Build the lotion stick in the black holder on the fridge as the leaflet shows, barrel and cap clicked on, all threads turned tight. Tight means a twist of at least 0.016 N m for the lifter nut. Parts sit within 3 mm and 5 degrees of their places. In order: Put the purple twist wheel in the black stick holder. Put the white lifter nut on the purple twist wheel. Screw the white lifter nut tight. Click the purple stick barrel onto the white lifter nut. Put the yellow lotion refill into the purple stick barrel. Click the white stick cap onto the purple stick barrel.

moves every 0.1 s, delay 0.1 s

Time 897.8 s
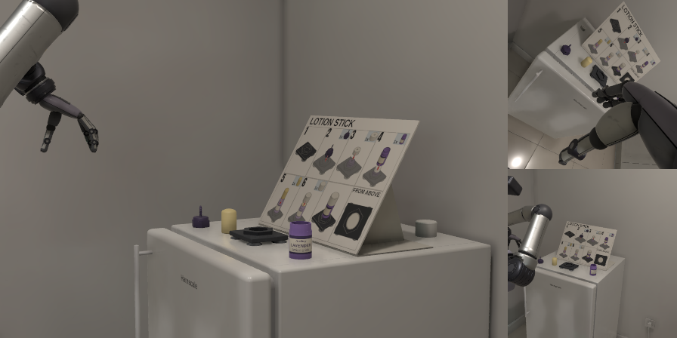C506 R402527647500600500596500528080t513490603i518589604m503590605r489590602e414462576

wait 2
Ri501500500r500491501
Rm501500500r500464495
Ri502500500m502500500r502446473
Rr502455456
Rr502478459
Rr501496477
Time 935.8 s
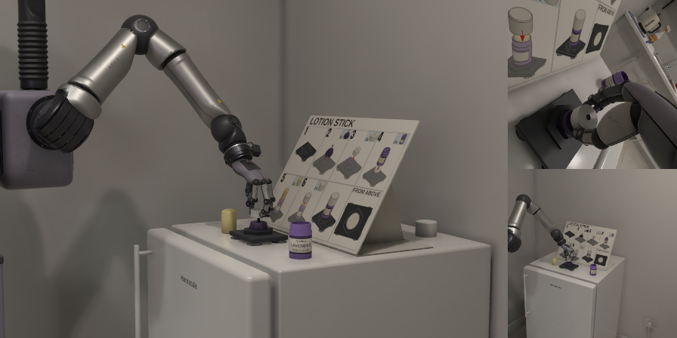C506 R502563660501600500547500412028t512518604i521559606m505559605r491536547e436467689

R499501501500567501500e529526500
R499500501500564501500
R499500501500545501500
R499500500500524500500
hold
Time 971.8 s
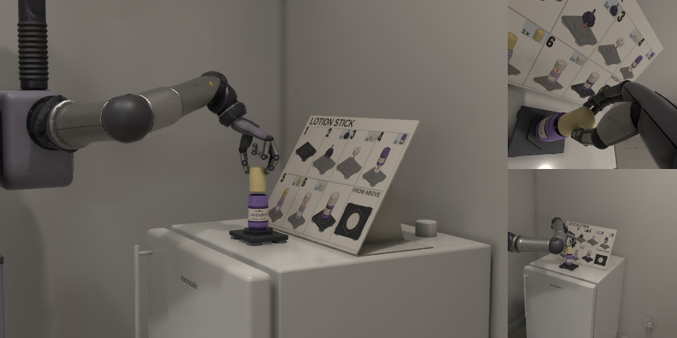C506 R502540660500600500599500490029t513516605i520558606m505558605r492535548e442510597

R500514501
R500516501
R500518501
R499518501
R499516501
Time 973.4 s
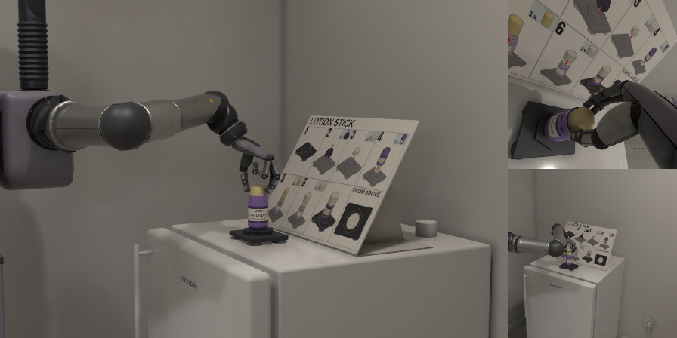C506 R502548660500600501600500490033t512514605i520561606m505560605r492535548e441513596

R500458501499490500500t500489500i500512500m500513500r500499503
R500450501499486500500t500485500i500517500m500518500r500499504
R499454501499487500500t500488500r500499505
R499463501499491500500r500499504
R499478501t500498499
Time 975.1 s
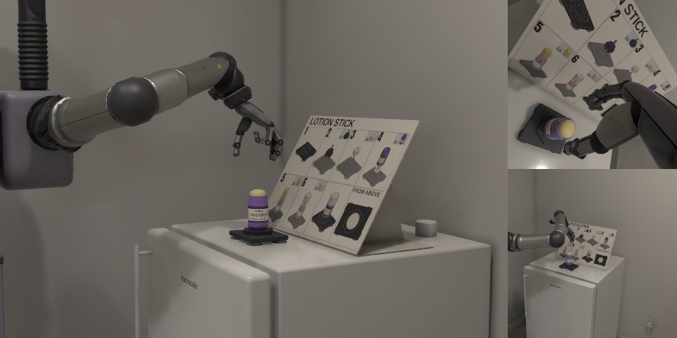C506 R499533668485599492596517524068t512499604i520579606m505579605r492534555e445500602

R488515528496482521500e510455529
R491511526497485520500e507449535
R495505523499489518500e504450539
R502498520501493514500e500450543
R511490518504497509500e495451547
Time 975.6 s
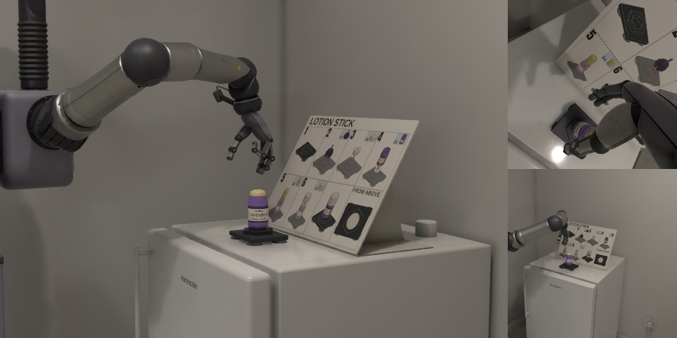C506 R495538678460590482580543541068t512499604i520579606m505579605r492534555e448480617

R520482516505501503500e490452549
R528472515507503496500e486456551
R534463514507505490500e482460550
R538454513507505484500e479466549
R538448512506506480500e478471546
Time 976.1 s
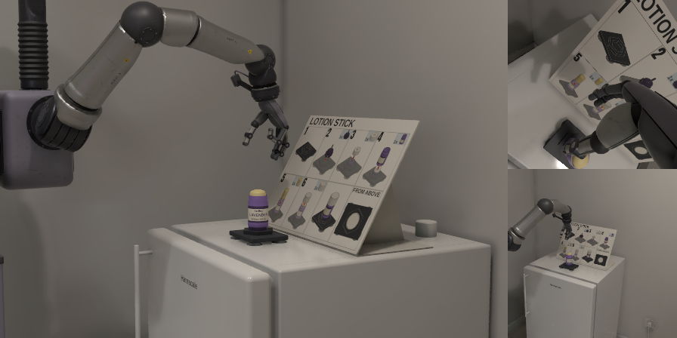C506 R507526685464593492583536542068t512499604i520579606m505579605r492534555e442461638

R536444511506505478500e477476542
R531444510505504478500e478481536
R525448509503502479500e481486531
R519456508502501483500e484490524
R512467506501501487500e488494517
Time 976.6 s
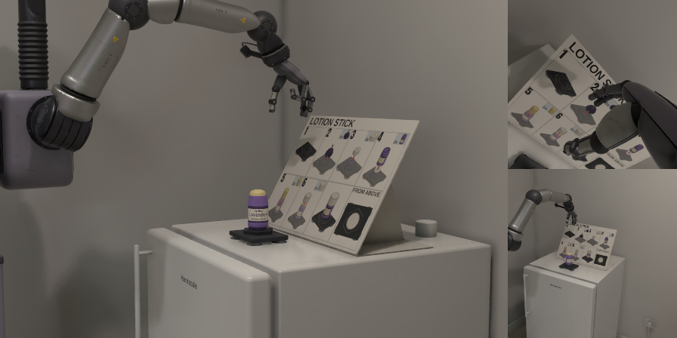C506 R521505689493600499592507539068t512499604i520579606m505579605r492534555e434454653

R507479504501501492500e493496510
R502490502
hold
hold
hold
hold
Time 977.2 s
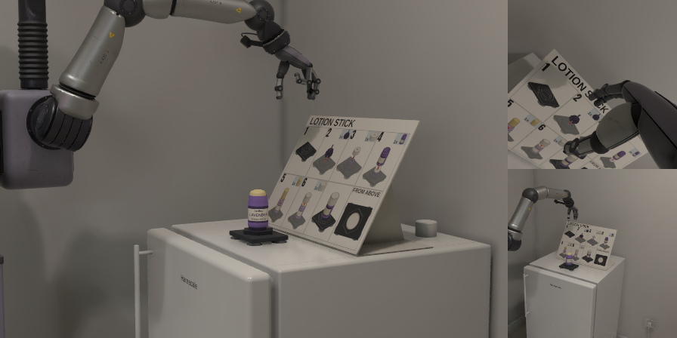C506 R523500690500600500592500538068t512499604i520579606m505579605r492534555e432453655

hold
R498499502
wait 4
B500498500
B499493501
B498486502
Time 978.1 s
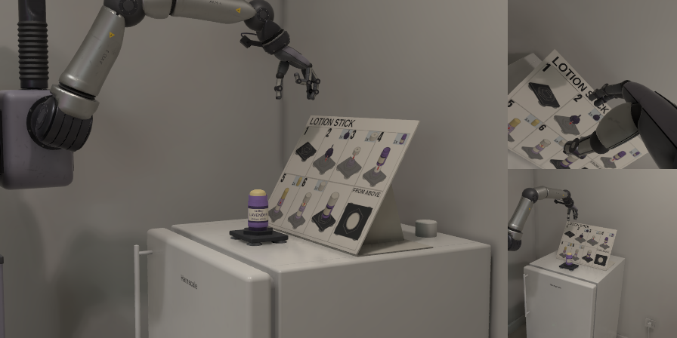C506 R523500690500600500592500538068t512499604i520579606m505579605r492534555e432453654

B496477502
B495469503
B494461504
B493455505
B492448505
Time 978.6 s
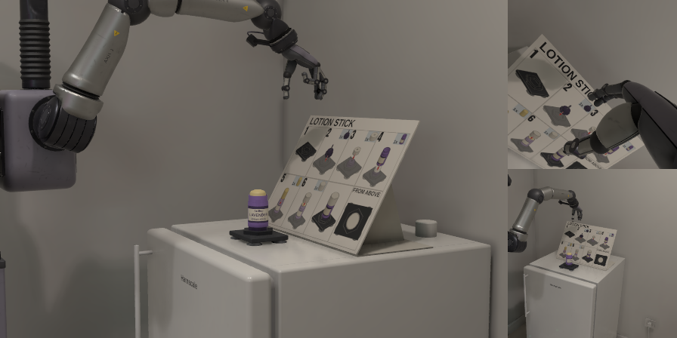C506 R529500677500600500592500539068t512499604i520579606m505579605r492534555e439453639

B491443506
B491438507
B490435507
B490431507
B489429507
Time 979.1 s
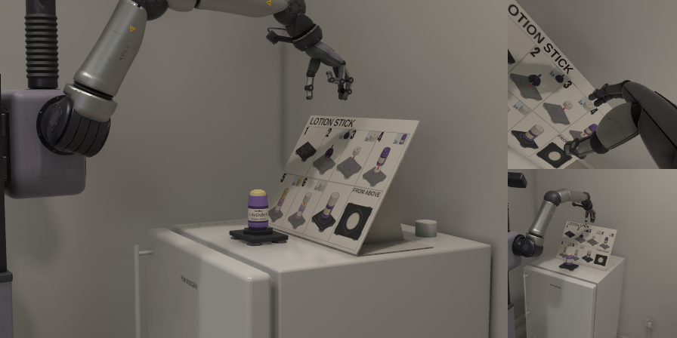C506 R541500651500600500591500542068t512499604i520579606m505579605r492534555e453453610

B489428507
B489429507
B490429508
B490431508
B490434507
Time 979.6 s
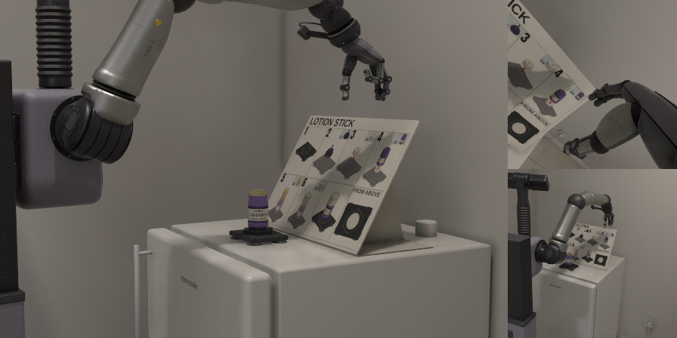C506 R557500620500600500590500544068t512499604i520579606m505579605r492534555e469453577

B490438506
B491443506
B492448505
B493454505
B494461504
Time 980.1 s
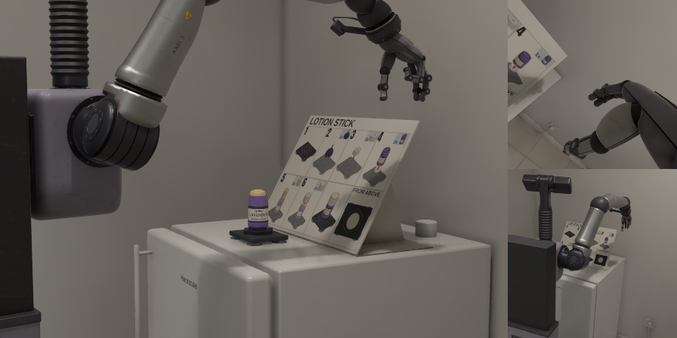C506 R570500596500600500589500546068t512499604i520579606m505579605r492534555e483453552

B495469503
B496477502
B498485502
B499493501
B500496503
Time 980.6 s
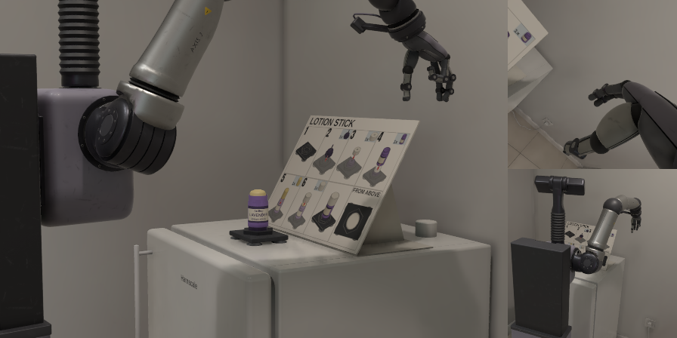C506 R576500585500600500588500547068t512499604i520579606m505579605r492534555e488452542

B500493507
B500487514
B499481520
B499474527
B500468533
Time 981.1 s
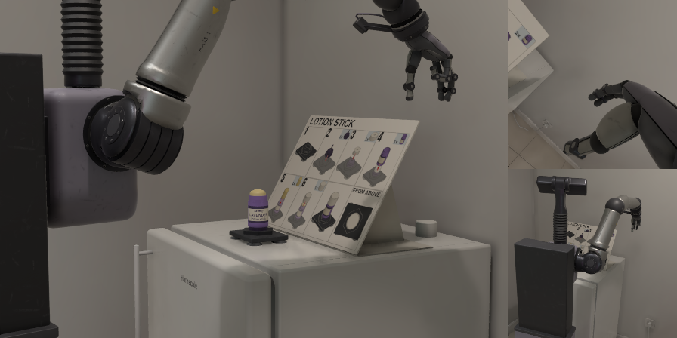C506 R578500588500600500586500551068t512499604i520579606m505579605r492534555e493453540

B500463539
B500458544
B501453550
B501448555
B501443559
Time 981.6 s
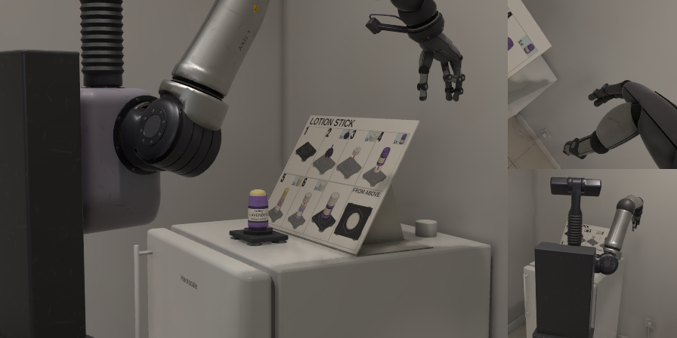C506 R584499596500600500577500564068t512499604i520579606m505579605r492534555e510453535

R500500500 B501439563
B502436567
B502434570
B502431573
B502428575
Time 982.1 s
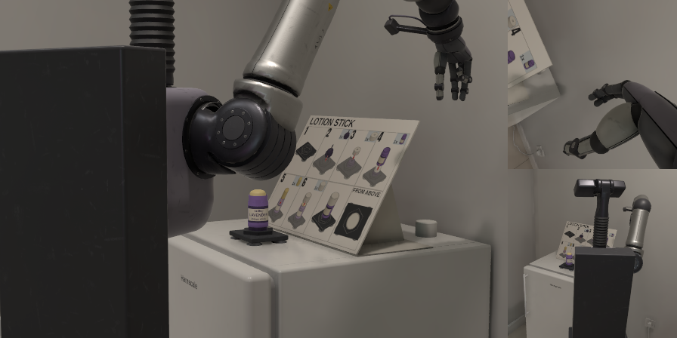C506 R592500610500600500559500581068t512499604i520579606m505579605r492534555e535453533

B502426577
B503425579
B503425579
B503425579
B503425579
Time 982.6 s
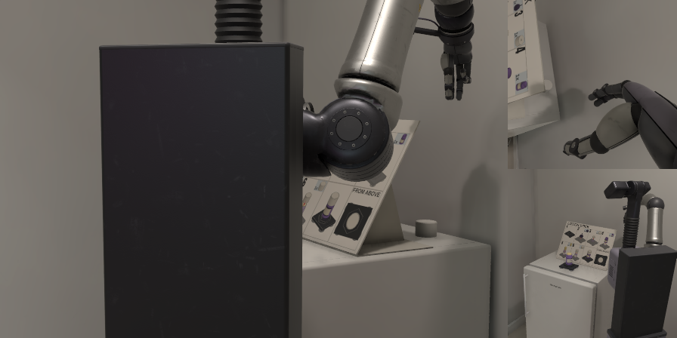C506 R597500628500600500534500594068t512499604i520579606m505579605r492534555e564453538

B503425578
B502427577
B502429575
B502432572
B502434569
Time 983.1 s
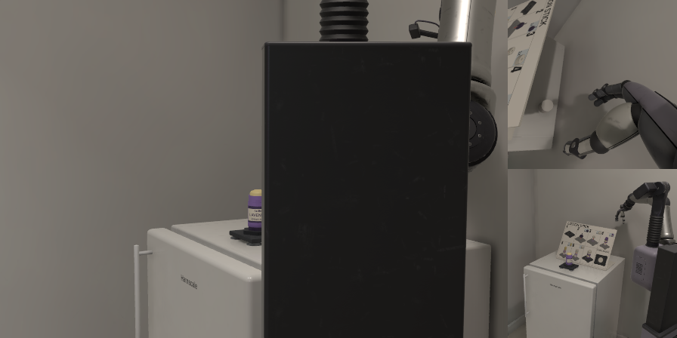C506 R596500647500600500506500600068t512499604i520579606m505579605r492534555e590453551

B502437566
B501441562
B501446558
B501450553
B500454548
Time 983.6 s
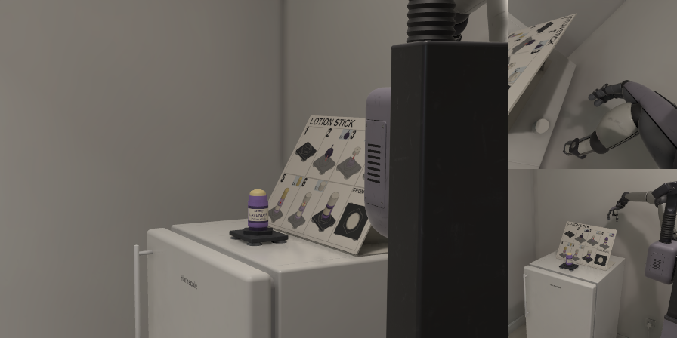C506 R592500662500600500483500598068t512499604i520579606m505579605r492534555e607453567

B500459542
B500465537
B500471531
B499477525
B499483518
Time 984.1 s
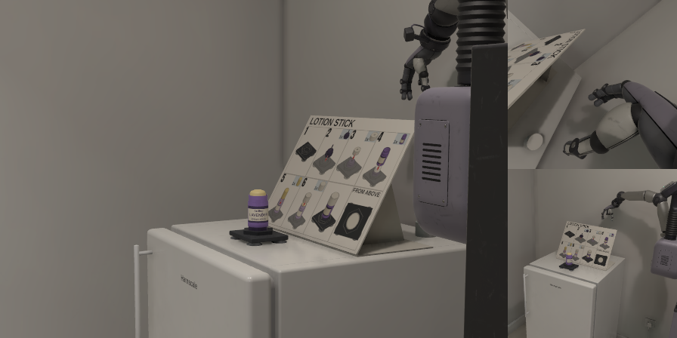C506 R587500670500600500469500595068t512499604i520579606m505579605r492534555e615453577

B500489512
B500494506
hold
hold
hold
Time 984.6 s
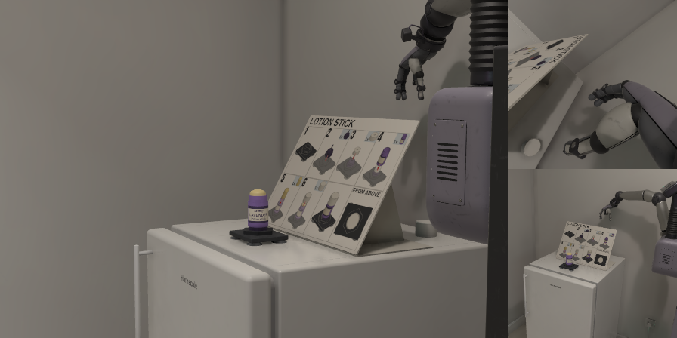C506 R586500672500600500466500594068t512499604i520579606m505579605r492534555e616453579

hold
hold
R503508500500499500500
R506519501500497499500
R513537503502493496500
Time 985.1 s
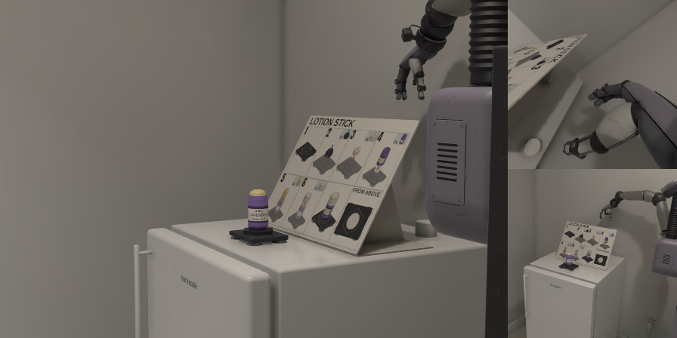C506 R586501672500600500465500594068t512499604i520579606m505579605r492534555e617453579

R519552505503488492500
R522564507507482487500
R522571507509479484500
R517575504509480485500
R512576500507485489500
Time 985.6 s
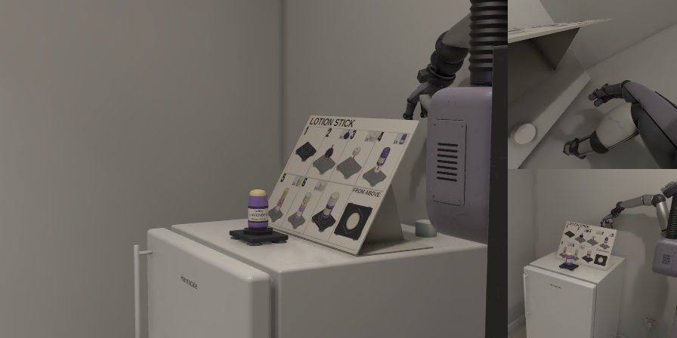C506 R595525675514599509446500584068t512499604i520579606m505579605r492534555e624457586

R505573497501501500500
R501567495495518509500
R498559495492528515500
R497551495492530516500
R498540496494523513500
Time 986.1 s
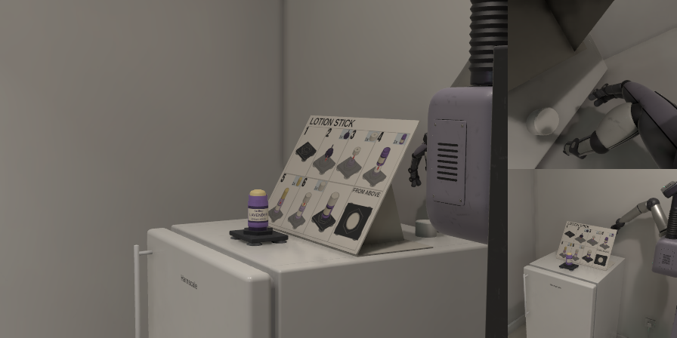C506 R597554674510599505457500590068t512499604i520579606m505579605r492534555e619465596

R499529497497515509500
R500516498
hold
hold
hold
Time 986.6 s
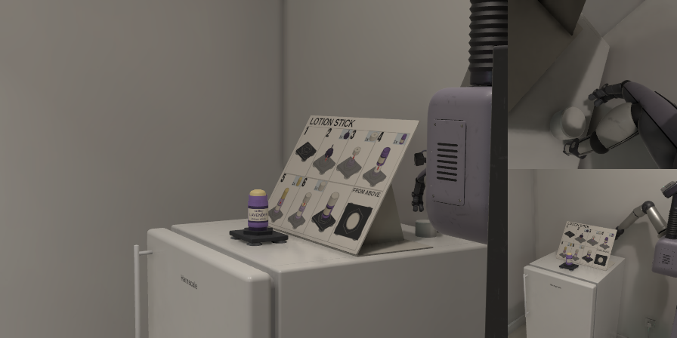C506 R596564673500600500474500597068t512499604i520579606m505579605r492534555e617469599

R499505499t500506501i500497500m500496500
R499511499
R499517499t500506500i500496500m500495500
R499519499i500496500m500495500
R499517499t500503500m500495500
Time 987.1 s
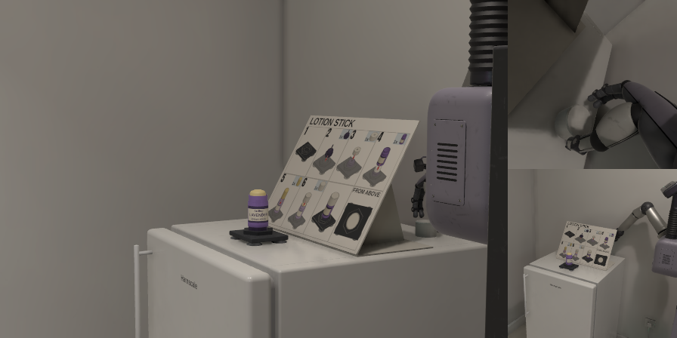C506 R596569673500600500474500596057t512505605i520575606m505574606r492534555e617471601

R499513499t500504500i500496500m500495500
R499507499t500505500i500496500m500495500
Rm500495500
Rt500504500i500496500m500495500
Rt500504500i500496500m500495500
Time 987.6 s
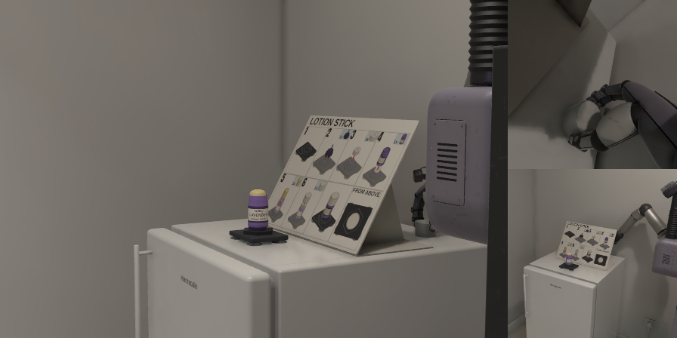C506 R596573673500600500474500596046t512510605i520570606m505567606r492534555e617474603

Rt500499500i500496500m500499500
R500498499t500499500i500495500
R500488500500499499500i500495500
R499474502501496497500i500495500
R497453509503486492500t501507499i500498499m500497499
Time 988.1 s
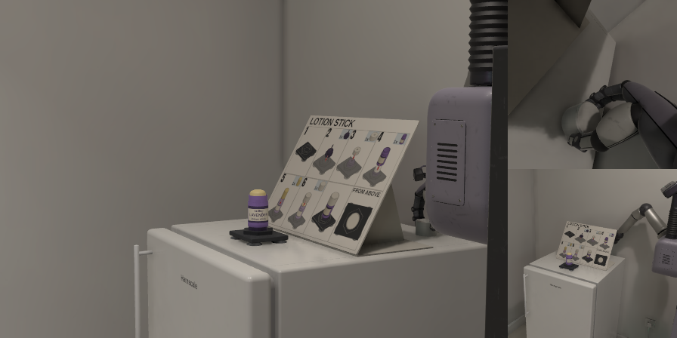C506 R596570674501600500472500596044t512508605i520564606m505566606r492534555e617472602

R495437517506476486500t501518498i499494499m500492498r500500498
R492426524507471485500t502527495i499489498m500488497
R489422526506473488500t502526495i498487498m500488497r500500497
R483420522501486497500t502526494i498485497m500486496
R477418516496500506500t501518497i499489498m500489498r500500498
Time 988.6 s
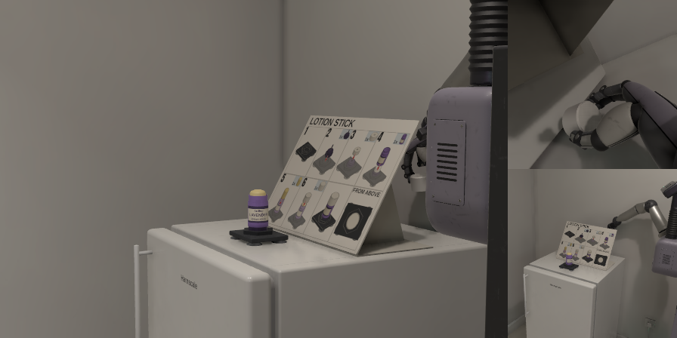C506 R593541683515598510442500582038t513512604i520564605m505564605r492534552e622466597

R469418506493510512500m500490498r500500498
R462419497492511514500r500500498
R454424488494506510500r500500498
R446431481497498505500
R435448476501491499500r500500498
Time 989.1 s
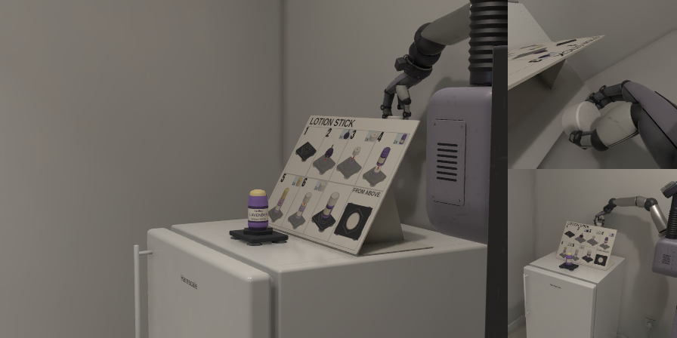C506 R576508682501600500450500587039t513512605i521563605m505564605r492534550e614462593

R425468472503487495500
R419493471504486493500
R417513473504487494500r500501499
R420530476503489497500
R423541478501490500500
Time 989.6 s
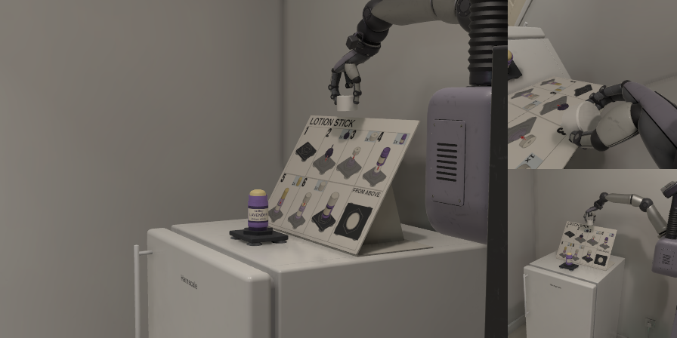C506 R544505671508600506435501576039t513512605i521563605m505564605r492535548e597463589

R427548480499491502500
R430553482498492503500r500501499
R433556483497493504500t501521496i498489498m500489497
R437557484496494504500t501524494i498487497m500488496
R446554486496495504500t501526494i498486497m500487496
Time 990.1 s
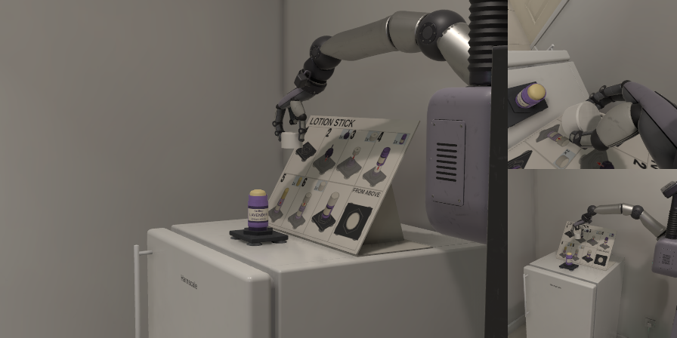C506 R515527664504600503427501568039t513512605i520563605m505564605r492536547e581477592

R456548489497496504500
R470539492498497503500
R482529495t501519496i499490498m500491497r500501500
R491517497i499491498
R497508499500500501500
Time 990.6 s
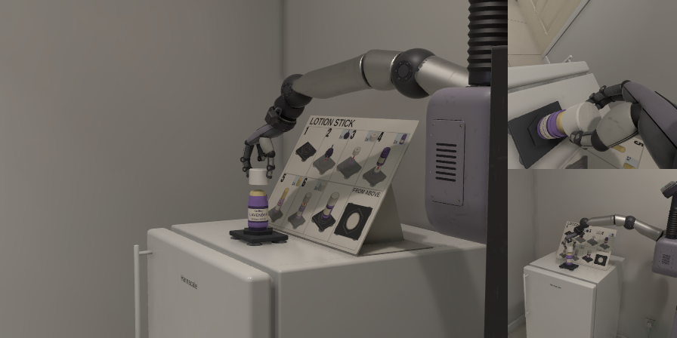C506 R502543661501600500424501565039t512512604i520563605m505563605r492536547e573491595

hold
hold
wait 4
R501498499
hold
R501498499
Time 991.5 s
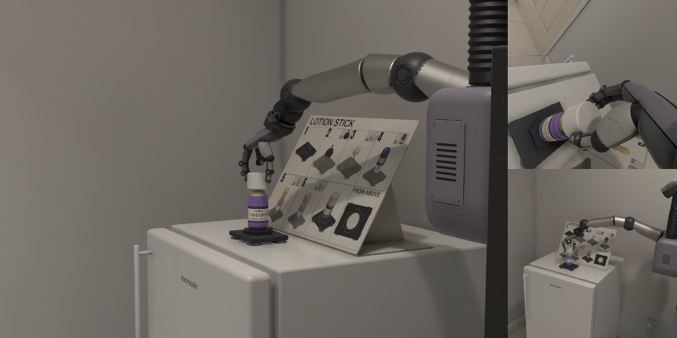C506 R501544661500600500424500565040t512511604i520564605m505564605r492537547e573491595

hold
hold
R500501498501500499500
R499504498t502520497
R499508498
R499511498501500499500
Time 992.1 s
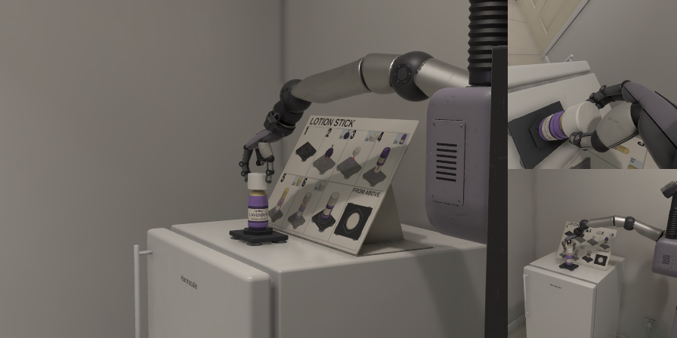C506 R501545661501600501424500565040t512510604i520564605m505564605r492537547e573492595

R500512498
R500512498
R500511499
R500510499
R500510499
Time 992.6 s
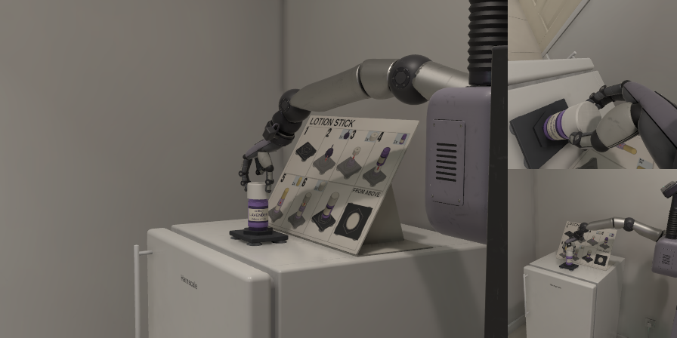C506 R501550661502600501424500565040t512510604i520564605m505564605r492537547e572493595

R500510499
R501511499
R501513499t503523496i499489499m500490498
R500513499t503526494i498488498m500489497
Rt503528494i498487498m500488497
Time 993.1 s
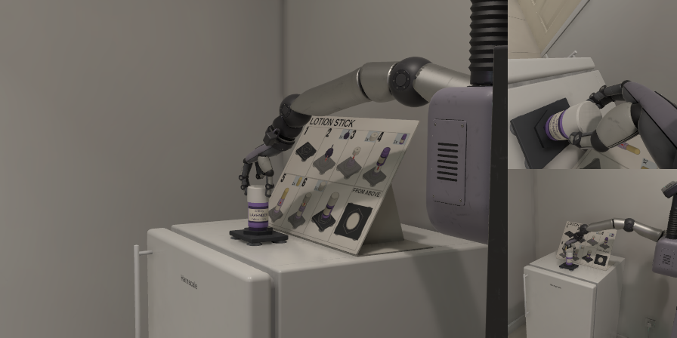C506 R501552661501600502424499565040t513511604i521563605m505564605r492537547e572494595

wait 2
R500504499t501514498i499493499m500494499
R500498499t500500499i500500501m500499500
R500494500t500499500i500502500m500501500
R500491499t500498500i500503500m500503500
R501483499t500497500i500504499m500504500
